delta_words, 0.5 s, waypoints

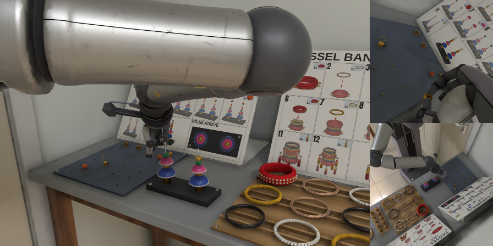R -86 286 696, -14 99 1, 10 0 99, 2, tips 15 27 90, 15 48 92, 6 37 55, -8 34 49. Base. Camera 1143, -1 29 96, 100 3 0

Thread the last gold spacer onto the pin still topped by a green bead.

R right 33 up 53 near 41 cw 23 close 2t500504499i500496498m500501499r499502499 B500500500
